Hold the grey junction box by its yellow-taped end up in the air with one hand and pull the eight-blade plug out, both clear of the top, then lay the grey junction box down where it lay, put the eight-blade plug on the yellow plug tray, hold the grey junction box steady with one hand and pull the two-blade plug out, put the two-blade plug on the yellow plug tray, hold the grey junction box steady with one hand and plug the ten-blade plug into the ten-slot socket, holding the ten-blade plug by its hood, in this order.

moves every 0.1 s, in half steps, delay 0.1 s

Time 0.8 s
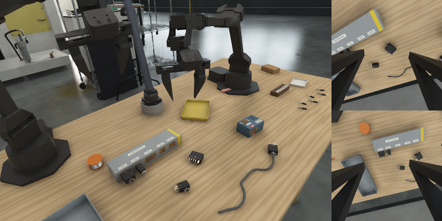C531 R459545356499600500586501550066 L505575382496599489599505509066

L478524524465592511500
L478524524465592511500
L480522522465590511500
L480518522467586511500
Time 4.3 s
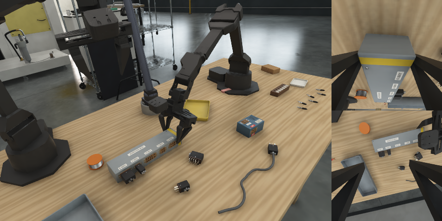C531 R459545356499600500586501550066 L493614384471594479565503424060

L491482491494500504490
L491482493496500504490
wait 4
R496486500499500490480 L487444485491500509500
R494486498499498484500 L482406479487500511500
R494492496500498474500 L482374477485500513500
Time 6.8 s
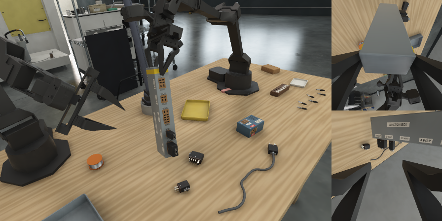C531 R466569347577562513544433560046 L488550375473586457541470414060

R510540475510500451500 L532406522465518487500
R508534475508502455500 L524414518474512496500
R506528477509502461500
R505520482508502469500
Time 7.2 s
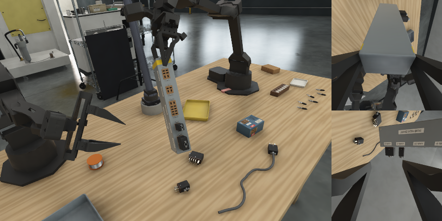C531 R467575344590540517523423559046 L491547377480583448526454415060

R503514486506502477500
hold
hold
hold
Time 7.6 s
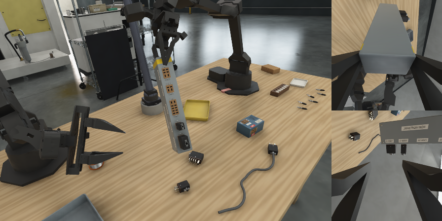C531 R468578342595528517513419557046 L491547377481583448525453416060

hold
R516494499501498492500
R534492499501494488500
R562494503502488480500
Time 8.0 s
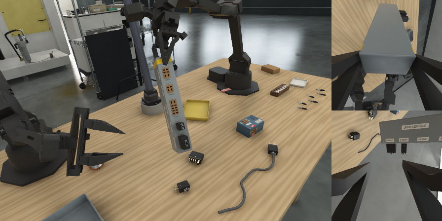C531 R468579341595526517512418557046 L491547377481583448525453416060

R589496503504484474500
R609502505507480467500
R619508506511478465500
R619518504510482469500
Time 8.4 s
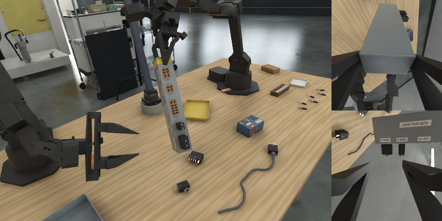C531 R479579342596516524500417556046 L491547377481583448525453416060

R611524503508486475500
R593514509505490482500
R576498516503492484500
R560482521501494486500
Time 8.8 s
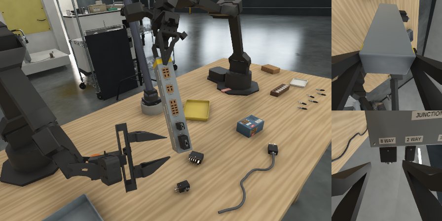C531 R495584343594502533485415550046 L491547377481583448525453416060

R548476522501494488500
R533476515
R521480508499498492460
R512484501500500494460
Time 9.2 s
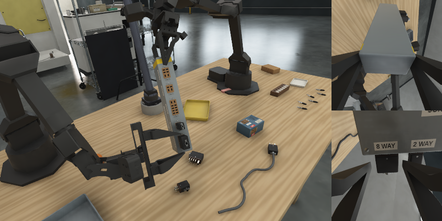C531 R503583346593498536479415549045 L491547377481583448525453416060

R508486499500500494460
R506486500500500496467
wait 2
R503476492498504494500 L507432515489502509500
R503464482495506490500 L499440518493500511500
R504452472480510482500 L494448523495500512500
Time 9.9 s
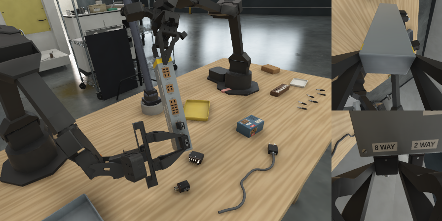C531 R503583346593497536478415549031 L491547377481583447525452416060

R503442466470512478500 L488454525499498514500
R503440464497512486500 L486456525
R503442464528508498500
R501444468509508491500
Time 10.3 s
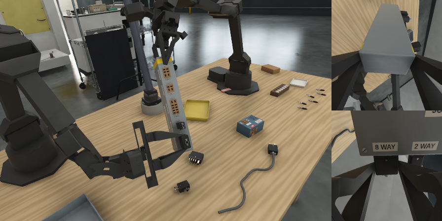C531 R504582346594496535477418552031 L492547377481583448525453416060

R504444470476510480500
R504444472491510485500
R502446472518508495500
R502448472505508492500
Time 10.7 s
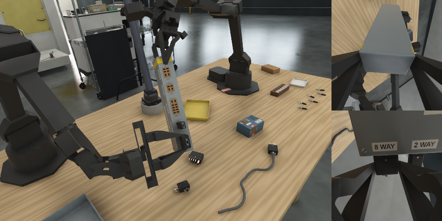C531 R504581345594496534478416550031 L492547377481583448526453416061

R502448474474508482500
R502448474491508487500
R502450474518506497500
R502452474505506492500
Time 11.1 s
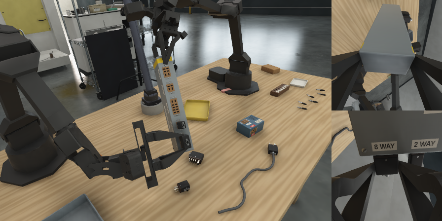C531 R504581344594496534479416550031 L492546377481583448526453416061

R502450476474508480500
R502448476491508485500
R502450476518506497500
R502452476505506492500
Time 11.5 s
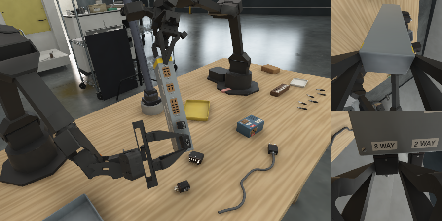C531 R504581344594496534479416550031 L492546377481583448526453416061

R502450476476508482500
R502450476491506487500
R502450476518506497500
R502452476503506492500 L484458525
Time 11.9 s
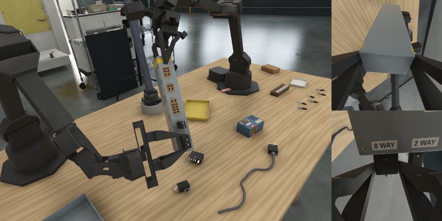C531 R504581344594496534479416550031 L492546377481583448526453416061

R502450478474508480500
R502450478491506485500
R502452476520506494500
R500452476505506492500
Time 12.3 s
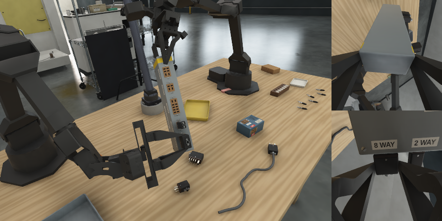C531 R504581344594496534478416550031 L492546377481583448526453416061

R500452476476508482500
R500452476491508487500
R500454476522506498500
R502456476522506498500
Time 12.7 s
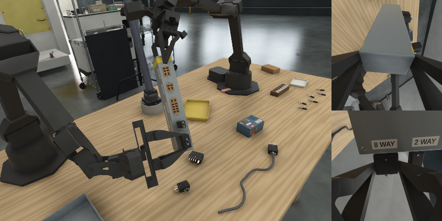C531 R504580344594496534478417552031 L491546377480583448526453416061

R502454476501506490500
R502452478489506485500
hold
hold
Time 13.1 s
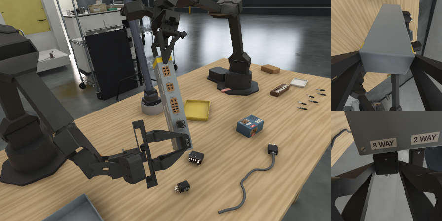C531 R504580344594496534479415548031 L491546377480583448527453416061

hold
R502444474470506480500
R504436470456506477500
R503436468483506487500
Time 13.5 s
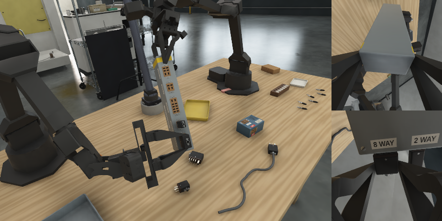C531 R504580344594496535476419554031 L491546377480583448527453416061

R503440468520506498500
R502444472503506492500
R502442476472508480500
R502442478487506485500
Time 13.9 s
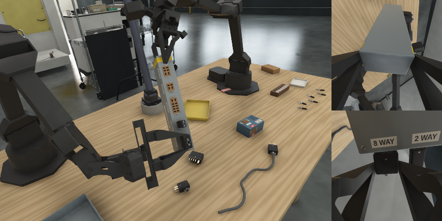C531 R505579343594497534478418553031 L492546377481583447527453416061

R502444476516506495500
R500446476505506492500
R500446478474506480500
R500444480487506483500
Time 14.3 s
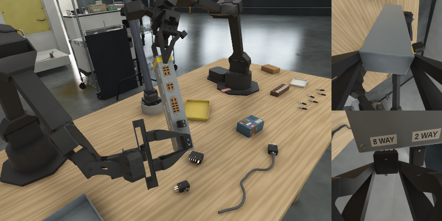C531 R505579342594497534478418553031 L491546377480583447527453416061

R500446480516504495500
R500450478503506492500
R501450486468504480500
R502452494466504481500
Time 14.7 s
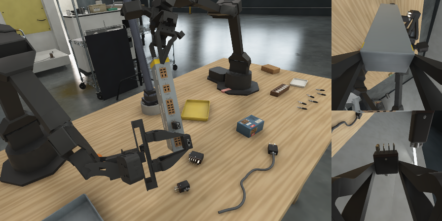C531 R505578340595496532478419554031 L489546380478584450527456415060

R502454494491502489500
R502454496510500495500
R502456496510500495500
hold
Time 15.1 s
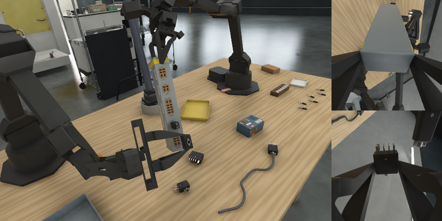C531 R505577340595496532478419555031 L489546380478584450527456415060

hold
R501454492496502494500
R501454490494502500500 L504456504493500509500
R495460492497504512500 L498454498493498515500
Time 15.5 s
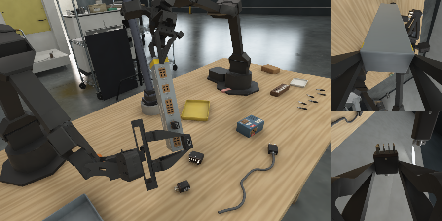C531 R505577340595497532479418554031 L489546380478584450527456415060

R490464497502506522500 L489452491496492524500
R488464497505510532500 L480456480503486536500
R486464497505512540500 L470468470512478547500
R484464497506514544500 L461484463521472557500
